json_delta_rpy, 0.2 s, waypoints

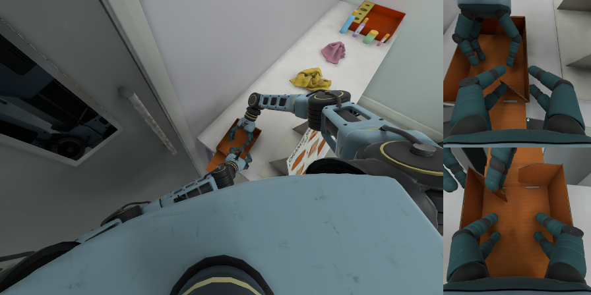R 405 -201 28, -40 49 -77, 77 63 0, 59, tips 19 -38 131, 19 37 131, -19 37 131, -19 -37 131. L 320 -184 60, 49 -59 -64, -77 -64 0, 34, tips 18 25 131, 19 -25 131, -19 -26 131, -19 27 131. Base. Head -17 66. Camera 104 -17 717, 39 -12 -91, -30 -95 0

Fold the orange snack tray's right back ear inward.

{"right": {"position": {"x": -1.5, "y": 0.0, "z": -10.2}, "rotation": {"roll": 0.1, "pitch": 0.3, "yaw": 0.0}, "thumb": {"thumb_x": 0.0, "thumb_y": -0.2, "thumb_z": 0.0}, "index": {"index_x": 0.0, "index_y": 0.2, "index_z": -0.3}, "middle": {"middle_x": 0.0, "middle_y": 13.0, "middle_z": 0.0}, "ring": {"ring_x": 0.0, "ring_y": -3.3, "ring_z": 1.2}}, "left": {"position": {"x": -7.5, "y": 6.1, "z": 26.9}, "rotation": {"roll": 0.1, "pitch": 0.0, "yaw": 0.0}, "thumb": {"thumb_x": 0.0, "thumb_y": -0.2, "thumb_z": 0.0}, "index": {"index_x": 0.0, "index_y": 0.1, "index_z": 0.1}, "middle": {"middle_x": 0.0, "middle_y": 0.3, "middle_z": 0.2}, "ring": {"ring_x": 0.0, "ring_y": -1.8, "ring_z": -0.1}}, "base": {"forward": 0.1, "left": -0.1, "turn_left": 0.0}, "head": {"pan": 0.1, "tilt": -0.1}}
